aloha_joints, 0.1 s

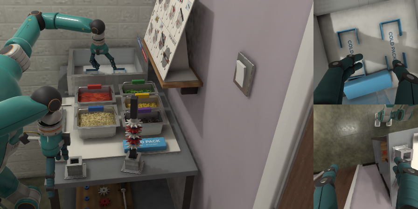R joints 29 117 19 123 -58 91 136, 364 -327 990, 0 0 -100, 0 100 0, 126, tips 0 -75 146, 12 74 147, -12 74 147. L joints 139 117 -109 109 -93 93 11, 403 546 924, 1 26 -96, 99 -11 -2, 71, tips 0 73 145, 12 -15 147, -12 -15 147. Torso joints 373. Base. Camera 571 -1018 1631, 7 86 -51, 100 -5 5
[2.418, 2.046, -1.904, 1.907, -1.618, 1.630, 0.196, 0.56, 0.000, 0.073, 0.145, 0.012, -0.015, 0.147, -0.012, -0.015, 0.147, 0.500, 2.050, 0.336, 2.146, -1.020, 1.588, 2.370, 1.00, 0.000, -0.075, 0.146, 0.012, 0.074, 0.147, -0.012, 0.074, 0.147, 0.373, 0.000, 0.000, 0.000]

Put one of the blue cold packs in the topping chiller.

[2.404, 2.048, -1.892, 1.932, -1.628, 1.596, 0.061, 0.56, 0.000, 0.072, 0.145, 0.012, -0.014, 0.147, -0.012, -0.015, 0.147, 0.501, 2.049, 0.336, 2.146, -1.020, 1.588, 2.370, 1.00, 0.000, -0.075, 0.146, 0.012, 0.074, 0.147, -0.012, 0.074, 0.147, 0.373, 0.000, 0.000, 0.000]
